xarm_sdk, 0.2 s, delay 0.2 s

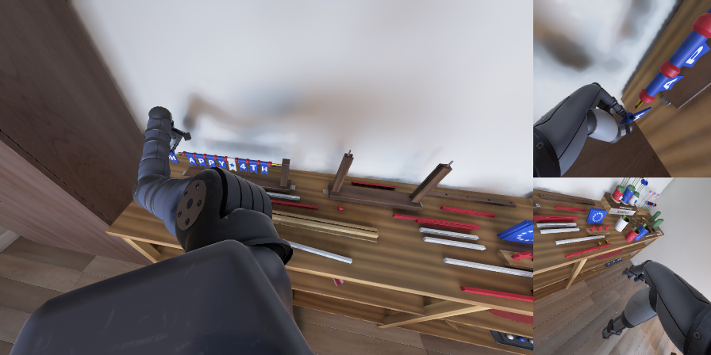R 511 -201 1177, 0 0 -100, 100 0 0, 96, tips 15 -12 123, 21 106 124, 4 106 125, -13 107 122, -28 104 102. L -113 852 982, -52 4 -85, -49 -84 26, 5, tips 15 -32 125, 16 -58 127, 6 -44 66, -10 -42 58, -21 -41 53. Base. Head 70 46. Camera 77 76 1488, 24 65 -72, 94 -34 0
right.set_servo_cartesian([510.7, -200.7, 1176.9, -180.0, 0.0, 90.0])
right.set_gripper_position(850)
right.move_thumb(15.0, -12.0, 123.1)
right.move_index(21.1, 105.6, 124.2)
right.move_middle(4.0, 106.3, 125.3)
right.move_ring(-12.5, 106.7, 121.6)
right.move_little(-28.1, 104.4, 102.2)
left.set_servo_cartesian([-113.2, 852.2, 982.2, 163.3, 26.9, -38.0])
left.set_gripper_position(40)
left.move_thumb(15.0, -31.5, 125.3)
left.move_index(15.9, -58.1, 126.6)
left.move_middle(6.3, -44.0, 65.6)
left.move_ring(-10.3, -41.9, 58.1)
left.move_little(-21.2, -40.7, 53.0)
base.move(0.0, 0.0, 0.0)
head.move(70.0, 45.9)

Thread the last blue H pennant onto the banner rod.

right.set_servo_cartesian([511.0, -200.6, 1176.8, -180.0, 0.0, 90.0])
left.set_servo_cartesian([-93.4, 843.9, 980.7, 163.3, 26.9, -38.1])
left.set_gripper_position(0)
left.move_thumb(16.0, -41.6, 122.9)
left.move_index(17.7, -49.2, 123.9)
left.move_middle(6.3, -43.9, 65.4)
left.move_ring(-10.5, -42.1, 57.6)
left.move_little(-20.7, -40.7, 53.1)
head.move(69.9, 45.8)
